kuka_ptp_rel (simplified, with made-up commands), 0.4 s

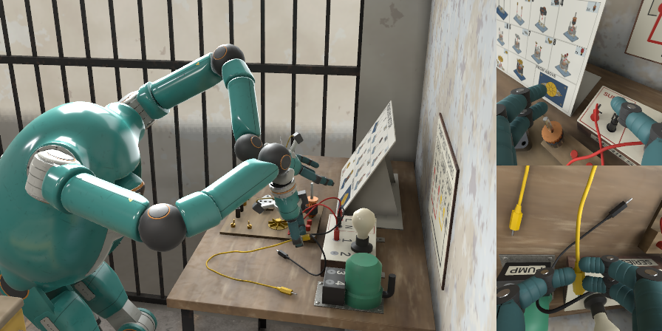R joints 99 48 -52 86 -102 87 136, 617 -75 98, 22 22 -95, -21 96 18, 4, tips 0 -12 130, 12 8 131, -12 10 131. L joints 147 38 -123 101 -116 85 37, 639 146 178, 72 53 -46, 57 -82 -6, 74, tips 0 46 146, 12 -45 147, -12 -45 147. Torso joints 386. Base. Camera 777 -1304 778, -21 91 -37, 98 22 -1

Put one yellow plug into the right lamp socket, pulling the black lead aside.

R: PTP_REL {A1 -3.22, A2 5.80, A3 5.43, A4 4.54, A5 4.93, A6 -8.23, A7 -35.64}
R: GRIP(0.0)
R: SET_thumb({thumb_x 0.0, thumb_y 2.4, thumb_z -1.9})
R: SET_index({index_x 0.0, index_y -1.0, index_z -0.4})
R: SET_middle({middle_x 0.0, middle_y -1.0, middle_z -1.0})
L: GRIP(74.0)
